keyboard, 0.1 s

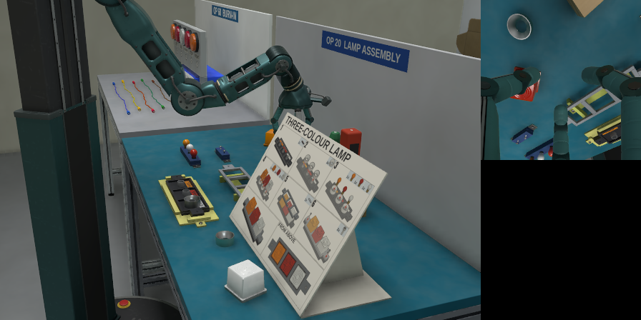R 158 461 1432, -1 100 0, -80 -1 -59, 56, tips 0 -36 153, 31 18 153, -31 18 153. Base. Camera 608, 0 35 94, 100 -1 0

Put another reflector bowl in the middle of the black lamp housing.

> d21 w14 e1
